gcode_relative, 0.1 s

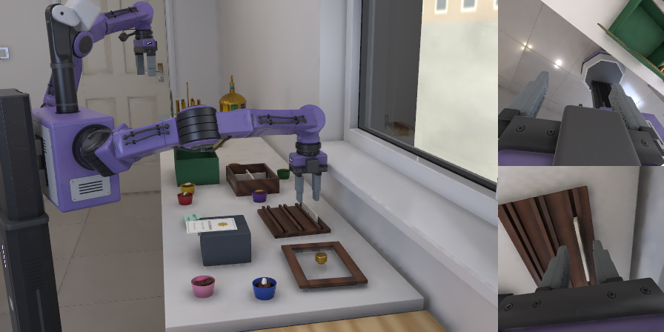R 546 -479 65, 0 0 -100, 92 -38 0, 36. L 441 333 370, 0 0 -100, 0 -100 0, 94. Base. Camera -341 -1511 509, 54 80 -25, 83 -56 -2

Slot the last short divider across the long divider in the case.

T1 G91 G1 X-0.1 Y-0.1 Z-6.7
